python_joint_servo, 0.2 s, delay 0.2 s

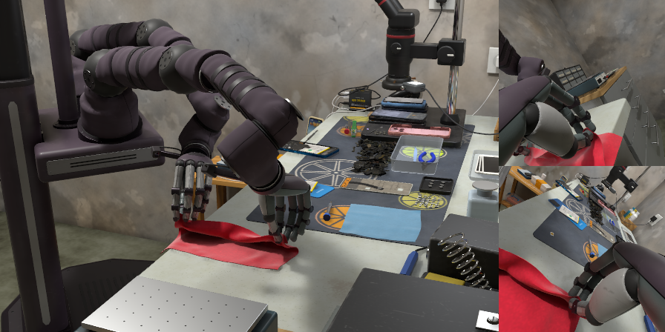R joints 66 57 -42 29 70 106 -122, 265 -780 36, 10 9 -99, 76 63 14, 0, tips 15 34 141, 22 46 142, 4 44 141, -12 42 136, -27 45 121. L joints -64 92 19 47 87 29 -117, 112 -641 46, -32 -60 -74, 17 73 -66, 0, tips 13 -37 140, 22 -45 142, 4 -46 140, -13 -42 136, -27 -45 121. Torso joints 430. Camera -153 -1778 564, 32 88 -34, 94 -35 -3
right.servo_j([1.144, 0.988, -0.725, 0.502, 1.215, 1.846, -2.133])
right.gripper.move(0.000)
right.move_thumb(0.015, 0.034, 0.141)
right.move_index(0.022, 0.046, 0.142)
right.move_middle(0.004, 0.044, 0.141)
right.move_ring(-0.012, 0.042, 0.136)
right.move_little(-0.027, 0.045, 0.121)
left.servo_j([-1.123, 1.612, 0.326, 0.815, 1.518, 0.506, -2.047])
left.gripper.move(0.000)
left.move_thumb(0.013, -0.037, 0.140)
left.move_index(0.022, -0.045, 0.142)
left.move_middle(0.004, -0.046, 0.140)
left.move_ring(-0.013, -0.042, 0.136)
left.move_little(-0.027, -0.045, 0.121)
torso.move(0.430)

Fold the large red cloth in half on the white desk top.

right.servo_j([1.227, 1.050, -0.680, 0.371, 1.248, 1.878, -2.082])
right.move_thumb(0.017, 0.058, 0.132)
right.move_index(0.019, 0.031, 0.135)
right.move_middle(0.004, 0.038, 0.138)
right.move_ring(-0.012, 0.043, 0.136)
right.move_little(-0.027, 0.044, 0.121)
left.servo_j([-1.196, 1.649, 0.279, 0.728, 1.463, 0.473, -1.913])
left.move_thumb(0.017, -0.057, 0.132)
left.move_index(0.019, -0.033, 0.136)
left.move_middle(0.004, -0.041, 0.138)
